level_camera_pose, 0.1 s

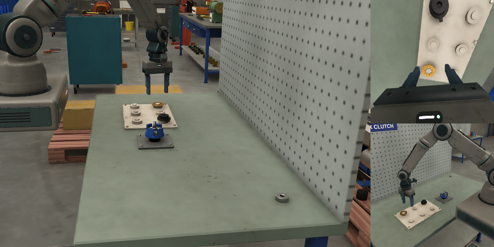R -102 406 1575, 0 100 0, -91 0 -42, 64. Base. Camera 498, 1 33 95, 100 -2 0
R475602644500600500409500458064 B500500500

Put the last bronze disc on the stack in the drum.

R475605652500600500410500456064
